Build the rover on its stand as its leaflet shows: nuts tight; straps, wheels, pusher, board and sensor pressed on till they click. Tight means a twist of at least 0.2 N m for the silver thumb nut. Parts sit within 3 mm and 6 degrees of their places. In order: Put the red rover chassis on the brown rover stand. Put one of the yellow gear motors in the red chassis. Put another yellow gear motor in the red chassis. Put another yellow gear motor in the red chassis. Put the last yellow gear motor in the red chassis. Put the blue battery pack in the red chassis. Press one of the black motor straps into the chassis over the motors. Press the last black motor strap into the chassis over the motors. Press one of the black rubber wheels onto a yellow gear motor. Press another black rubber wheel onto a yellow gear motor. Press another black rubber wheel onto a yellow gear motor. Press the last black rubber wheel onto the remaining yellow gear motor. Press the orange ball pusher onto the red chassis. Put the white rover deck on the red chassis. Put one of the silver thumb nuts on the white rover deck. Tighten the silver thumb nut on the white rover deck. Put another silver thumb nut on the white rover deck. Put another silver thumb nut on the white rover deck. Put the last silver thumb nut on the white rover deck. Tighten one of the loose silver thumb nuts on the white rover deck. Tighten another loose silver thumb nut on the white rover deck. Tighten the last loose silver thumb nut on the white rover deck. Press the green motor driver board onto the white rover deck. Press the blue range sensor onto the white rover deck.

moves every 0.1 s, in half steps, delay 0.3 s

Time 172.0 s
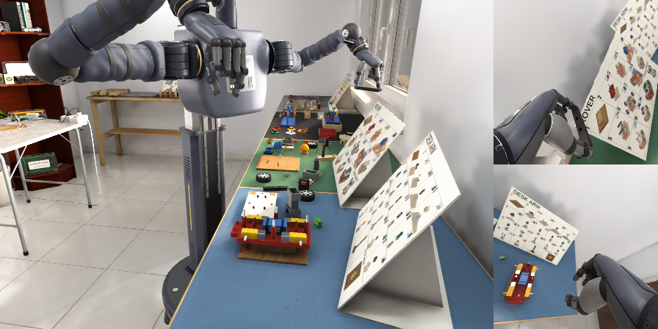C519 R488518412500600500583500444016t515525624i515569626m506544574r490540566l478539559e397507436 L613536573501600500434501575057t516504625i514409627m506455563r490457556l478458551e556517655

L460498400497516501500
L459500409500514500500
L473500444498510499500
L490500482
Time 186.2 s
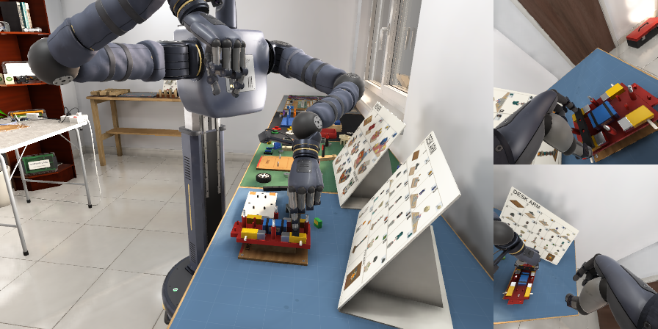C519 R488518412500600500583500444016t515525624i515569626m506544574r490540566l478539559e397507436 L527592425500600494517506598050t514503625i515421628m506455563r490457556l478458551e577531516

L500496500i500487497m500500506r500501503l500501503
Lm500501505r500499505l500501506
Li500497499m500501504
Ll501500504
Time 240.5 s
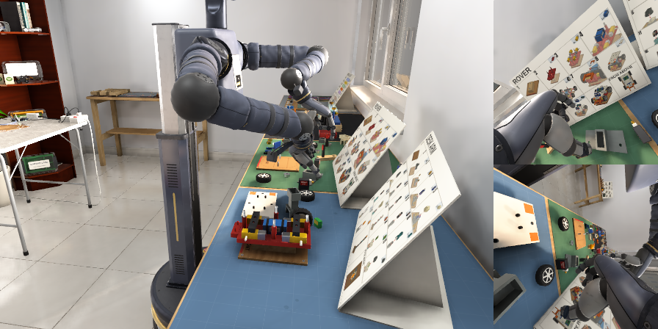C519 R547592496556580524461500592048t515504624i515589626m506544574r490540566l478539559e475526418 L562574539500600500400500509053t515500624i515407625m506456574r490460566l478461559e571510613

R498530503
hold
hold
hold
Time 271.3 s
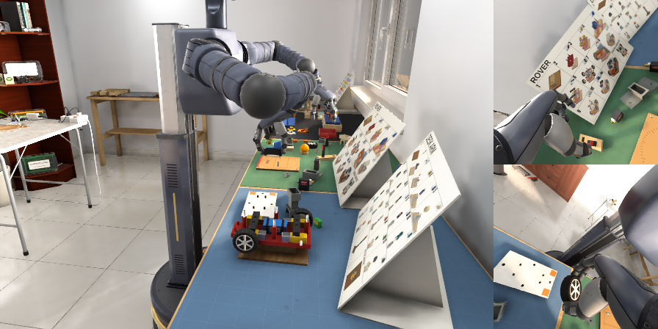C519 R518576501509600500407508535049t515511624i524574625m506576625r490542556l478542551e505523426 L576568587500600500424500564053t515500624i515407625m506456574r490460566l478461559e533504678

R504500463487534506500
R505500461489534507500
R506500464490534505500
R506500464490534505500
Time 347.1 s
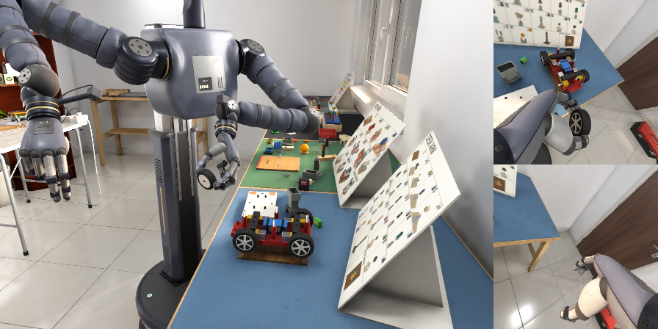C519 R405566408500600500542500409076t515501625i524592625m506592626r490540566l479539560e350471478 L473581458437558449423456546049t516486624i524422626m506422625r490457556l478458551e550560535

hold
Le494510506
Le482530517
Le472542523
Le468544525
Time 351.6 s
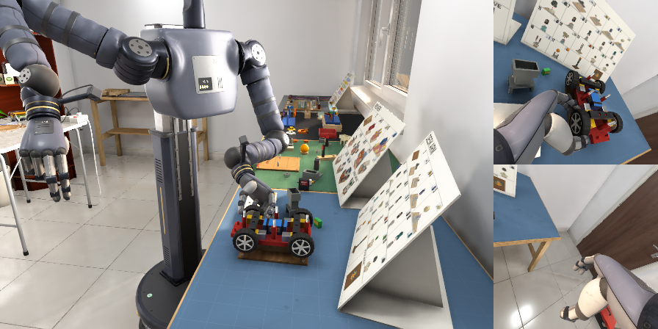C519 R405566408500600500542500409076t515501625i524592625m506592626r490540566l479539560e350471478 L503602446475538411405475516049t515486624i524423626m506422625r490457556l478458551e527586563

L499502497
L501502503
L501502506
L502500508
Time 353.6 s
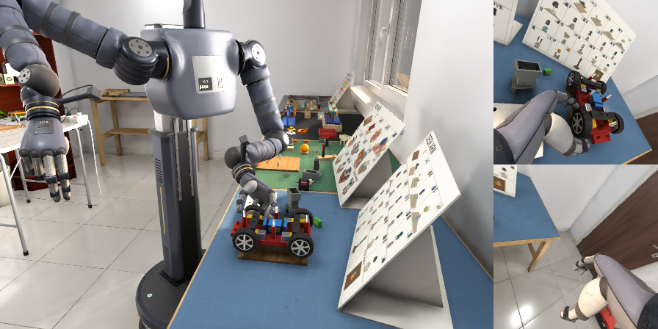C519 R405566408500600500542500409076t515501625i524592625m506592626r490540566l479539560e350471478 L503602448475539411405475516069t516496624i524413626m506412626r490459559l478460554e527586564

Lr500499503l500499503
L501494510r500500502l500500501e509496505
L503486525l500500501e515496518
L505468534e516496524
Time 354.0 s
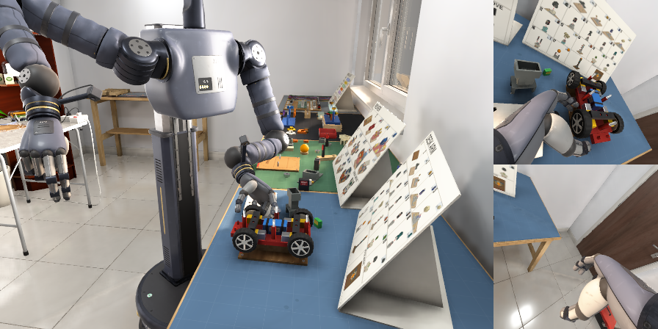C519 R405566408500600500542500409076t515501625i524592625m506592626r490540566l479539560e350471478 L503602447475538411405475516070t515496624i524411626m506411626r490460564l479461558e527586564

L506446532e517496518
L506440525e515496509
L504448517e511496502
L502464508e507498497
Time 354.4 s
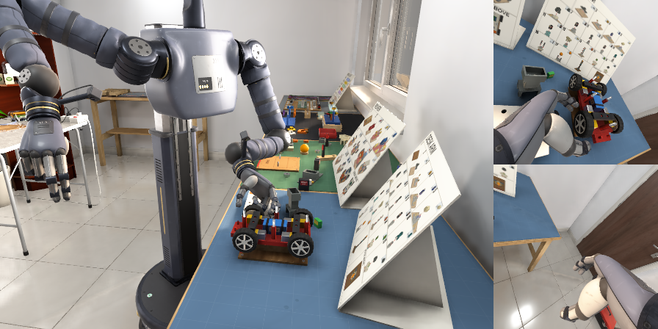C519 R405566408500600500542500409076t515501625i524592625m506592626r490540566l479539560e349471478 L503599452475538411405475516069t515496624i524411626m506411626r490460566l479461559e529586568

L501484503
hold
hold
hold
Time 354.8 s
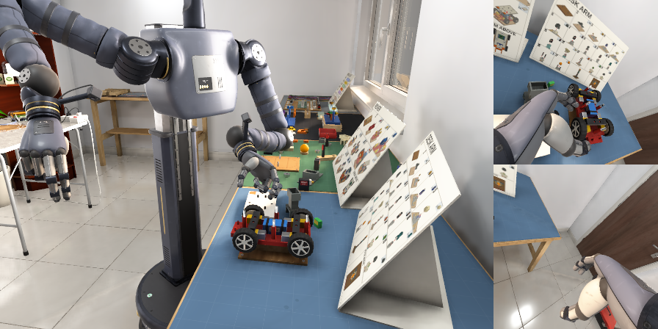C519 R405566408500600500542500409076t515501625i524592625m506592626r490540566l479539560e350471478 L504588456475539411405475516069t515496624i524411626m506411626r490460566l479461559e532585568

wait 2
L500484500
L500466500
L500450500e504494482
L500442500e506492475
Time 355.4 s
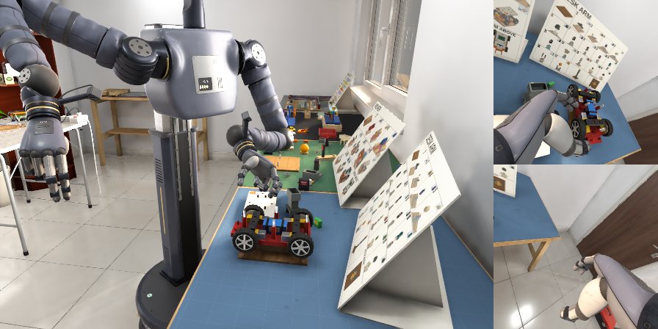C519 R405566408500600500542500409076t515501625i524592625m506592626r490540566l479539560e350471478 L504586456475538411405475516069t515496624i524411626m506411626r490460566l479461559e532585568

L500448500e503494476
L500462500e503498480
L500480500
hold
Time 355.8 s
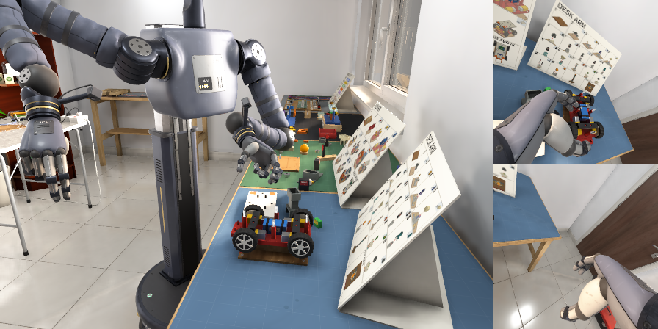C519 R405566408500600500542500409076t515501625i524592625m506592626r490540566l479539560e349471478 L504576456475538411405475516069t515496624i524411626m506411626r490460566l479461559e533584564

hold
hold
B500500503
B500500512
B500500526
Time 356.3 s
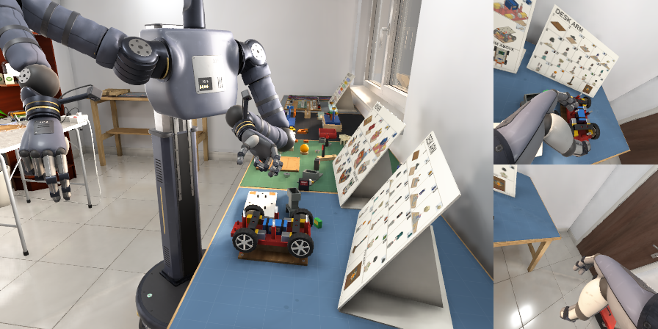C519 R405566408500600500542500409076t515501625i524592625m506592626r490540566l479539560e350471478 L504572456475538411405475516069t515496624i524411626m506411626r490460566l479461559e533583562

R503500499 L502500501 B500500540
L503500502 B500500551
R504498500 B500500560
L502500501 B500500567
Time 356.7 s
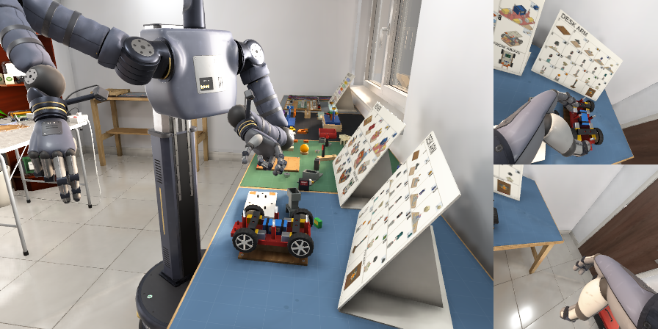C519 R412566406500600500546500411076t515501625i524592625m506592626r490540566l479539560e352471474 L509572459479539410404475511069t515496624i524411626m506411626r490460566l479461559e532583565

R502500501 B500500572
B500500574
B500500574
B500500572
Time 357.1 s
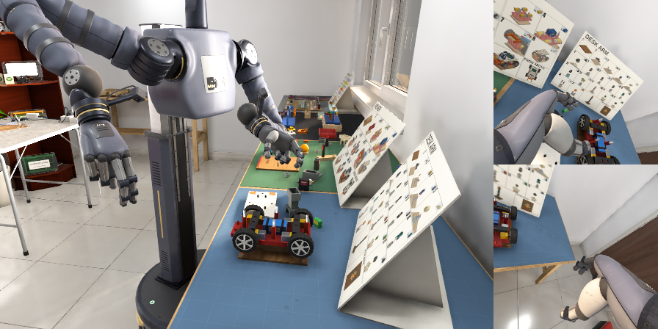C519 R444566402500600500565500424076t515501625i524592625m506592626r490540566l479539560e372471454 L527572475499539408404475490069t515496624i524411626m506411626r490460566l479461559e526583584

B500500566
B500500558
B500500549
B500500538
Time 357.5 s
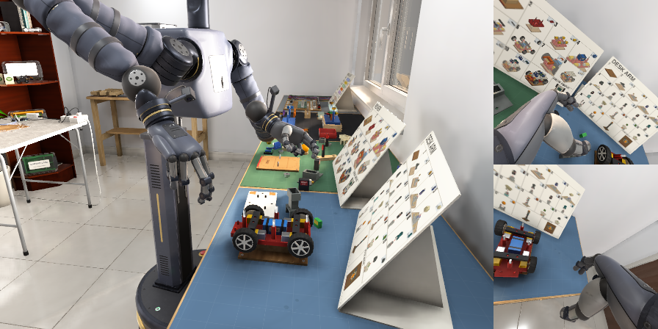C519 R473566404500600500578500438076t515501625i524592625m506592626r490540566l479539560e390471442 L541572492517538409408475472069t515496624i524411626m506411626r490460566l479461559e519583597

R498500499 B500500524
R496500500 L498500499 B500500511
hold
hold
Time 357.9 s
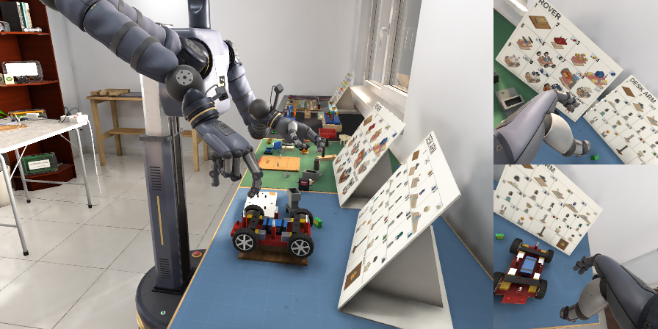C519 R493566409500600500586500449076t515501625i524592625m506592626r490540566l479539560e407471435 L548572505529538412412475459069t515496624i524411626m506411626r490460566l479461559e511583608

hold
L500500500
R500498500
hold
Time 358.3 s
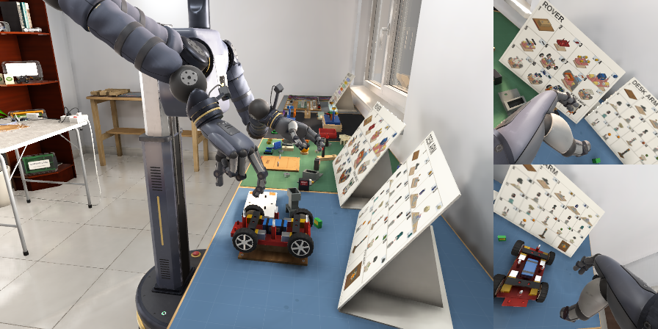C519 R494566409500600500586500450076t515501625i524592625m506592626r490540566l479539560e409471434 L548572506530538413413475458069t515496624i524411626m506411626r490460566l479461559e510583609

hold
hold
hold
hold
hold
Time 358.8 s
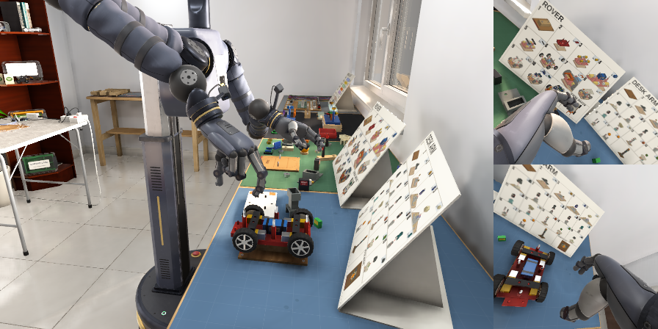C519 R494566409500600500586500450076t515501625i524592625m506592626r490540566l479539560e409471434 L548572506530538413413475458069t515496624i524411626m506411626r490460566l479461559e510583608

Li499499500m500501499
Lt500504500i498495500m499512496
Lt500510500i495489500m499535480
Lt500514499i494489499m499540463
Lt500512499i494489498m500529459
Lt500507499m500510472
Lm501503489
Lm501501494
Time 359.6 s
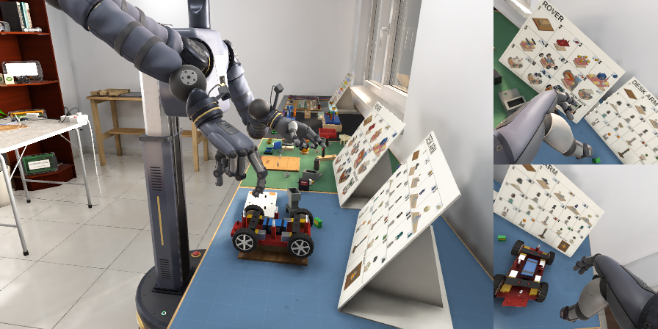C519 R494566409500600500586500450076t515501625i524592625m506592626r490540566l479539560e409471434 L548572506530538413413475458067t515505624i519401626m505445605r490460566l479461559e510583608

hold
L506496513502500501500t500492502i499508502
L517488534505498503500t500489502i499512502
L532488559510496504500t500489501i500512501e516486538
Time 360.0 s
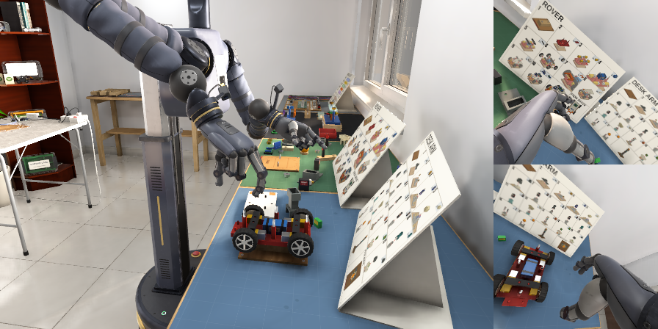C519 R494566409500600500586500450076t515501625i524592625m506592626r490540566l479539560e409471434 L548572506530538413413475458072t515512623i516394624m506456577r490460566l479461559e510583608

L541498582513494506500t500490500i500510500e519480561
L547506595515492507500t500498500i500503500m500500499e518474574
L551506597516492508500t501485500i501515500m500500497r500499498l500499498e514470577
L551506597516494508500t500497500i500502500m499500500r500499500l501500500e510466576
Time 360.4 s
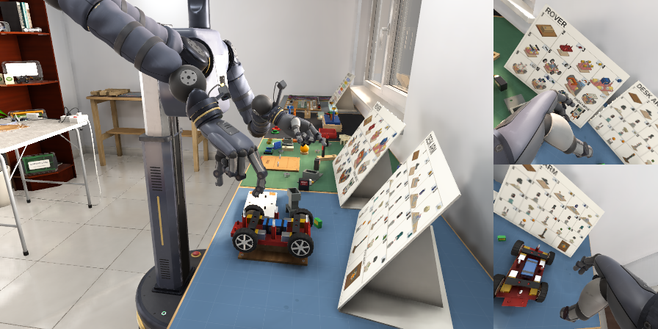C519 R494566409500600500586500450076t515501625i524592625m506592626r490540566l479539560e409471434 L553571515531544416414475455053t515500625i515407626m506456575r490460566l479461559e513581617

L549508596515494507500t500490500i500510500m500500499r500500499l500500499e507462577
L549508596515492507500t499504499i499494499m500500502r500500501l500500501e505458576
L550506594516492508500l500500501e505454569
L552508595516492508500m500500501e499452567
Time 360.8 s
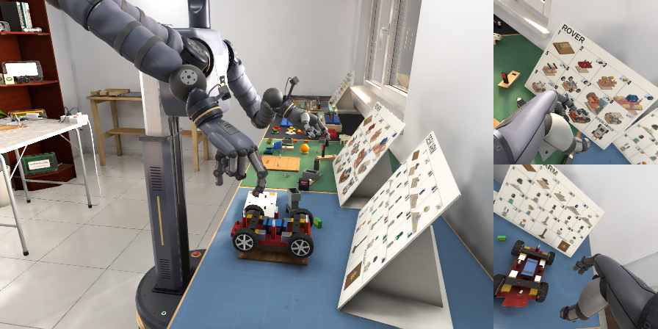C519 R494566409500600500586500450076t515501625i524592625m506592626r490540566l479539560e409471434 L564573537533555423418476448040t515491625i515416626m506457573r490459565l479461559e515573635

L551508597515492509500i500498500e495452565
L549506596515492509500e496450561
L548506598515492509500
L545508598515494509500
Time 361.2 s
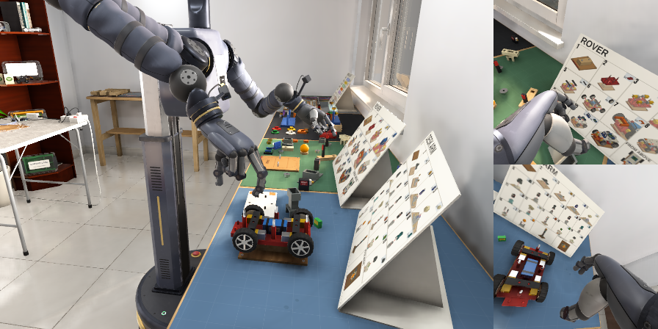C519 R494566409500600500586500450076t515501625i524592625m506592626r490540566l479539560e409471434 L575575558534565432423478440045t515494624i515412625m506457574r490459566l479461560e515563650

L543510599515492509500
L539510601515492509500
L536508602517492510500e488448542
L531508603516492512500
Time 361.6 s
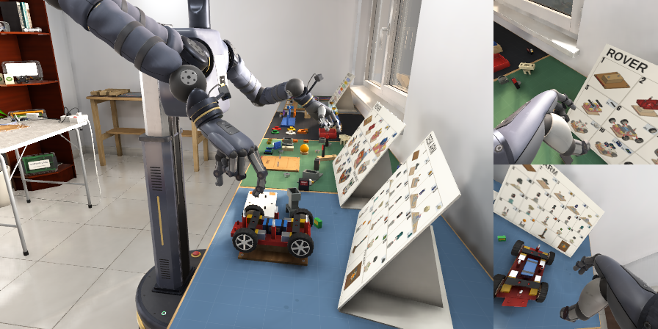C519 R494566409500600500586500450076t515501625i524592625m506592626r490540566l479539560e409471434 L584577577532574441427479435045t515494624i515412625m506456574r490459566l479461560e514555659

L528510604516492512500
L523510603516492512500
L520508606516490512500
L514508607516490512500
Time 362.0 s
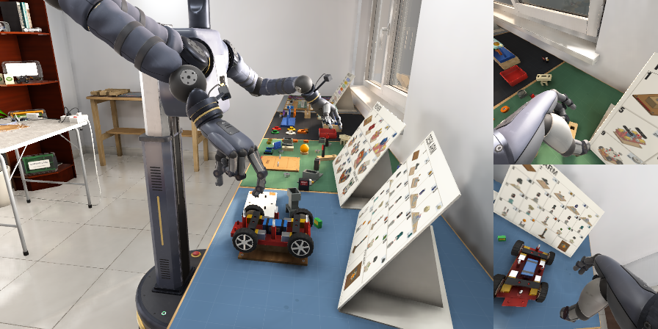C519 R494566409500600500586500450076t515501625i524592625m506592626r490540566l479539560e409471434 L592579600529583452433482428045t515494624i515412625m506456574r490459566l479461560e511544668

L510510607517492515500
L502512607517490515500
L498510607517490515500
L492512605517492515500
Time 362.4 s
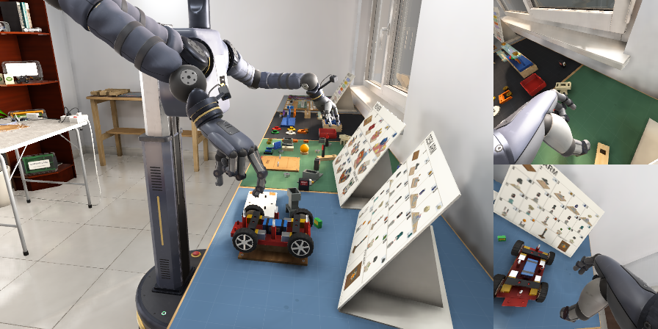C519 R494566409500600500586500450076t515501625i524592625m506592626r490540566l479539560e409471434 L596582624523590464439484422045t515494624i515412625m506456574r490459566l479461560e507536673

L485512605517490515500
L478512604516490517500
L474510604516490517500
L471512602516490517500
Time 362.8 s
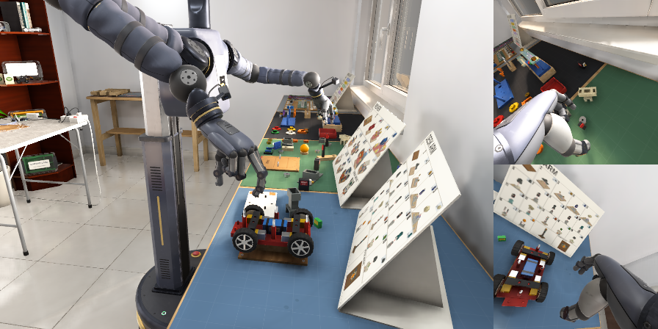C519 R494566409500600500586500450076t515501625i524592625m506592626r490540566l479539560e409471434 L596584648514596476446488417045t515494624i515412625m506456574r490459566l479461560e504530677

L466512601516492517500
L466512601514492516500
L466512601513490517500
L467512599515490518500
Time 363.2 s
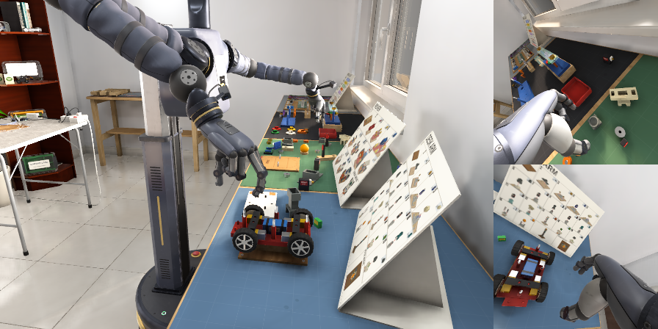C519 R494566409500600500586500450076t515501625i524592625m506592626r490540566l479539560e409471434 L590587671504599488454491412045t515494624i515412625m506456574r490459566l479461560e500524679

L466512601515490518500
L468516602513492517500
L472520600513492517500
L481532589511492516500e520532486
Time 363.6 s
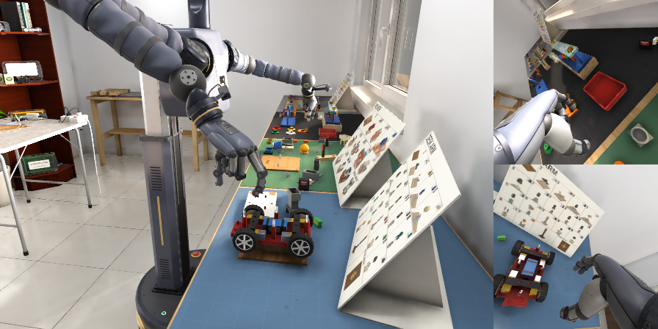C519 R494566409500600500586500450076t515501625i524592625m506592626r490540566l479539560e409471434 L582590694491600498461495408045t515494624i515412625m506456574r490459566l479461560e498520680

L494550571509494512500e534546479
L503558549506496509500
L503558523
L503542507504500500500
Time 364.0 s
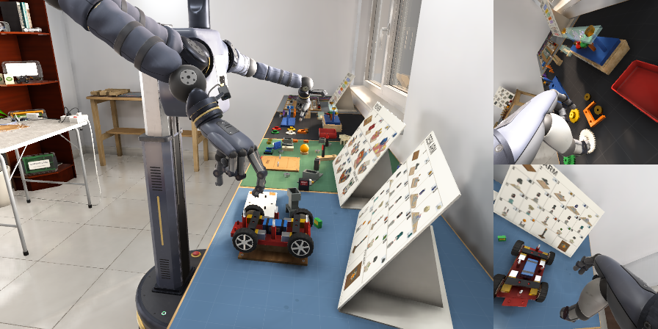C519 R494566409500600500586500450076t515501625i524592625m506592626r490540566l479539560e409471434 L575596718477597506468498405045t515494624i515412625m506456574r490459566l479461560e503527678

L500520500
hold
hold
L501500498
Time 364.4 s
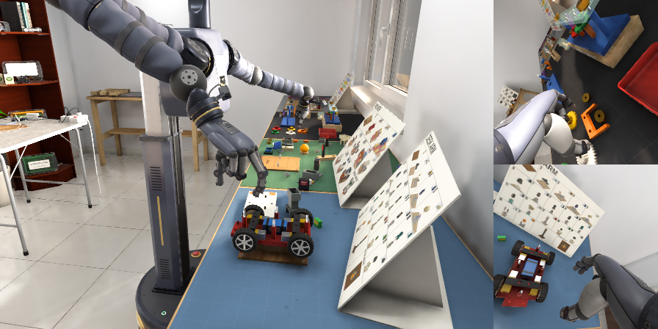C519 R494566409500600500586500450076t515501625i524592625m506592626r490540566l479539560e409471434 L576606723473596508469500405045t515494624i515412625m506456574r490459566l479461560e506534674

hold
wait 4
L501514498
L501528498
L502532497
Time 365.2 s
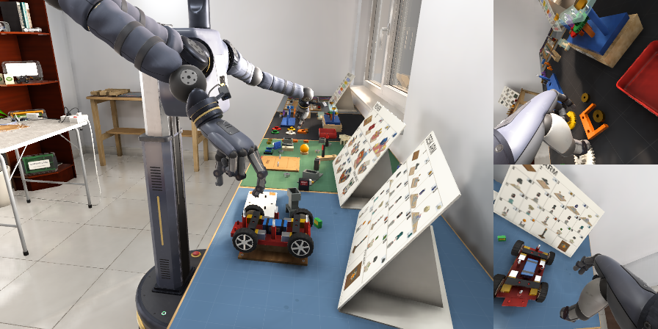C519 R494566409500600500586500450076t515501625i524592625m506592626r490540566l479539560e409471434 L576606723474596509469500405045t515494624i515412625m506456574r490459566l479461560e506534674

L501528498
L499518497
hold
Lt501500500
